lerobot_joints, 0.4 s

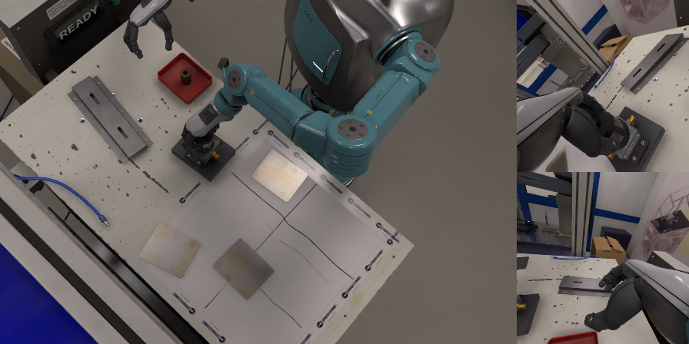R joints 79 47 -62 119 54 -77 87, 529 -127 178, 9 46 -88, 98 -19 0, 56, tips 15 12 125, 21 82 126, 4 82 125. L joints 118 29 -114 113 63 -71 98, 515 106 111, 0 0 -100, -99 -11 0, 43, tips 17 -16 124, 21 -75 125, 4 -74 126. Torso joints 309. Base. Camera 732 593 1324, -23 -27 -94, -88 48 8
{"right_j1.pos": 79.5, "right_j2.pos": 47.1, "right_j3.pos": -61.5, "right_j4.pos": 119.0, "right_j5.pos": 54.1, "right_j6.pos": -76.9, "right_j7.pos": 87.3, "right_grip.pos": 58, "right_thumb_x.pos": 14.8, "right_thumb_y.pos": 11.6, "right_thumb_z.pos": 124.6, "right_index_x.pos": 21.3, "right_index_y.pos": 82.0, "right_index_z.pos": 126.0, "right_middle_x.pos": 3.6, "right_middle_y.pos": 82.3, "right_middle_z.pos": 125.4, "left_j1.pos": 117.6, "left_j2.pos": 28.6, "left_j3.pos": -114.4, "left_j4.pos": 112.8, "left_j5.pos": 62.5, "left_j6.pos": -71.4, "left_j7.pos": 97.8, "left_grip.pos": 45, "left_thumb_x.pos": 16.6, "left_thumb_y.pos": -16.3, "left_thumb_z.pos": 124.3, "left_index_x.pos": 21.1, "left_index_y.pos": -74.6, "left_index_z.pos": 125.3, "left_middle_x.pos": 3.6, "left_middle_y.pos": -74.3, "left_middle_z.pos": 125.5, "t1.pos": 309.1, "forward.pos": 0.0, "left.pos": 0.0, "turn_left.pos": 0.0}

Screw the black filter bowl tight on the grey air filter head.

{"right_j1.pos": 80.0, "right_j2.pos": 47.1, "right_j3.pos": -61.3, "right_j4.pos": 119.2, "right_j5.pos": 54.6, "right_j6.pos": -77.5, "right_j7.pos": 87.4, "right_grip.pos": 58, "right_thumb_x.pos": 14.8, "right_thumb_y.pos": 11.7, "right_thumb_z.pos": 124.6, "right_index_x.pos": 21.3, "right_index_y.pos": 82.2, "right_index_z.pos": 126.0, "right_middle_x.pos": 3.6, "right_middle_y.pos": 82.4, "right_middle_z.pos": 125.3, "left_j1.pos": 119.6, "left_j2.pos": 39.0, "left_j3.pos": -117.9, "left_j4.pos": 110.6, "left_j5.pos": 75.7, "left_j6.pos": -41.6, "left_j7.pos": 44.1, "left_grip.pos": 29, "left_thumb_x.pos": 16.6, "left_thumb_y.pos": -48.5, "left_thumb_z.pos": 115.3, "left_index_x.pos": 20.2, "left_index_y.pos": -53.4, "left_index_z.pos": 120.1, "left_middle_x.pos": 4.2, "left_middle_y.pos": -62.4, "left_middle_z.pos": 122.3, "t1.pos": 305.2, "forward.pos": -0.1, "left.pos": -0.2, "turn_left.pos": 0.0}
